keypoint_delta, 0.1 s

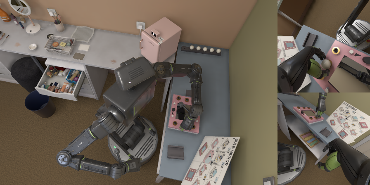R -27 1322 238, -2 96 27, 98 -3 18, 26, tips 15 18 124, 15 75 126, 6 43 74, -10 40 66, -21 39 59. L 337 1355 502, 22 93 29, 56 -36 74, 42, tips 15 -18 124, 23 -75 125, 6 -76 126, -10 -40 66, -21 -40 59. Base. Camera 1441, 0 87 49, 100 0 0

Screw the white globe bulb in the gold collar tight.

R500500500504500501496501499t500500500i500500500m500500500r500500500l499500500 L518500491440503522489499509t500500500m500500500r500500499l500500501 B500500500
